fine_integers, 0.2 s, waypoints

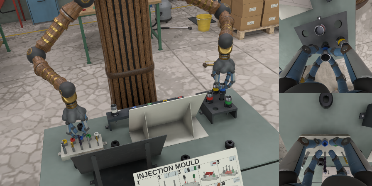R 523 -419 912, 0 1 -100, 71 71 0, 40, tips 0 -30 179, 30 0 179, 0 30 179, -30 0 179. L 484 460 995, 0 0 -100, -86 -50 0, 27, tips 0 23 177, 23 0 177, 1 -23 177, -23 0 177. Base. Camera 1788 -272 1884, -84 14 -53, 23 97 -10
52274,-41919,91249,-11969,-29010,-92,3974,0,-2966,17903,2967,2,17901,0,2968,17902,-2966,2,17901,48412,45974,99463,-27194,15656,-23,2710,0,2346,17725,2336,-16,17706,59,-2324,17684,-2335,-21,17717,0,0,0

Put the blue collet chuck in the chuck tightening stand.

52291,-41977,91253,-11996,-29015,-104,4017,0,-2945,17833,3014,2,17923,0,3013,17923,-3013,2,17922,48462,45779,104977,-27173,15722,-4,1263,0,68,16336,-977,-4,15471,46,877,15588,1016,9,15438,-4,-3,0
